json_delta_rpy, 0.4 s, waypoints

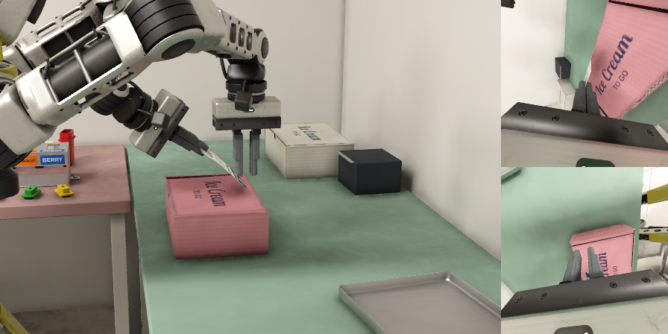R 453 -137 162, 0 0 -100, -99 15 0, 14. L 409 2 170, 82 12 -56, -57 10 -82, 0. Base. Camera 31 -1383 519, 31 91 -26, 95 -33 0

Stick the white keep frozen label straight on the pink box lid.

{"right": {"position": {"x": 6.2, "y": 76.7, "z": -15.9}, "rotation": {"roll": -0.4, "pitch": 0.2, "yaw": -0.5}}, "left": {"position": {"x": -16.8, "y": 2.9, "z": -41.7}, "rotation": {"roll": 0.1, "pitch": 0.0, "yaw": -0.1}}}
